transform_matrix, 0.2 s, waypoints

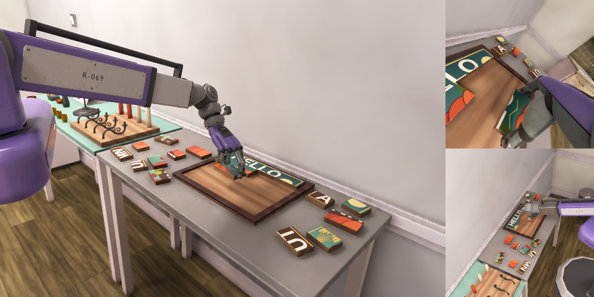R 604 174 809, -1 0 -100, 32 -95 -1, 90, tips 15 -6 122, 23 99 120, 7 99 123, -8 28 64, -17 31 56. Base. Camera 230 -632 1258, 36 84 -40, 92 -39 2
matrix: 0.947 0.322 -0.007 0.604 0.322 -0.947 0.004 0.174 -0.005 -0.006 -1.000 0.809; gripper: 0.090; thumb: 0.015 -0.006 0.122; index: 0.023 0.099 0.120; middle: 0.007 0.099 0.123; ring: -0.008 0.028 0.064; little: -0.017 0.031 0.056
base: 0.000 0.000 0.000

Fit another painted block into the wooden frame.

matrix: 0.937 0.348 0.004 0.670 0.348 -0.937 -0.002 0.171 0.003 0.004 -1.000 0.801; gripper: 0.075; thumb: 0.015 0.007 0.124; index: 0.023 0.094 0.122; middle: 0.006 0.094 0.124; ring: -0.008 0.029 0.064; little: -0.017 0.031 0.057
